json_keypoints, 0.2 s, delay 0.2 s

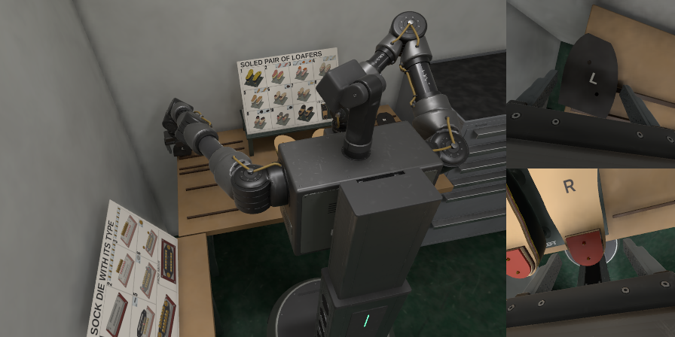R 318 -81 196, 1 0 -100, -2 -100 0, 94. L 729 495 24, 27 2 -96, 5 -100 0, 96. Base. Camera -546 327 1057, 71 -8 -70, -19 -98 -7
{"right": {"points": [316.9, -80.5, 315.5, 318.8, -23.5, 195.4, 316.6, -137.9, 195.6]}, "left": {"points": [696.9, 493.1, 139.3, 732.3, 437.5, 23.5, 726.3, 553.0, 24.0]}, "base": [0.0, 0.0, 0.000]}

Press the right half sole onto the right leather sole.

{"right": {"points": [380.8, -152.4, 320.4, 387.5, -94.4, 200.7, 381.9, -210.0, 200.3]}, "left": {"points": [696.8, 491.3, 139.1, 731.7, 456.7, 23.3, 727.7, 532.2, 24.3]}, "base": [0.2, 0.0, 0.000]}
